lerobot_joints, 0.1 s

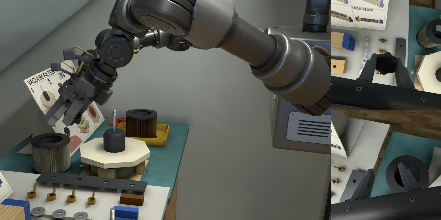R joints 100 -8 -117 47 -38 7 -57, 770 71 183, 53 36 -76, 56 -83 0, 50. L joints 125 37 -118 112 -64 -9 160, 608 267 266, 55 1 -84, -5 -100 -4, 35. Torso joints 625. Base. Camera 207 1125 575, 19 -94 -29, -98 -21 4
{"right_j1.pos": 99.6, "right_j2.pos": -7.8, "right_j3.pos": -117.1, "right_j4.pos": 46.6, "right_j5.pos": -38.1, "right_j6.pos": 7.2, "right_j7.pos": -57.1, "right_grip.pos": 45, "left_j1.pos": 124.6, "left_j2.pos": 36.6, "left_j3.pos": -118.5, "left_j4.pos": 112.1, "left_j5.pos": -64.1, "left_j6.pos": -9.0, "left_j7.pos": 159.7, "left_grip.pos": 32, "t1.pos": 624.5, "forward.pos": 0.0, "left.pos": 0.0, "turn_left.pos": 0.0}

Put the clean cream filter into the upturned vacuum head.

{"right_j1.pos": 96.2, "right_j2.pos": -8.5, "right_j3.pos": -118.3, "right_j4.pos": 44.4, "right_j5.pos": -36.0, "right_j6.pos": 6.4, "right_j7.pos": -58.2, "right_grip.pos": 45, "left_j1.pos": 124.5, "left_j2.pos": 36.6, "left_j3.pos": -118.5, "left_j4.pos": 112.1, "left_j5.pos": -64.1, "left_j6.pos": -9.0, "left_j7.pos": 159.7, "left_grip.pos": 23, "t1.pos": 624.4, "forward.pos": 0.0, "left.pos": 0.0, "turn_left.pos": 0.0}
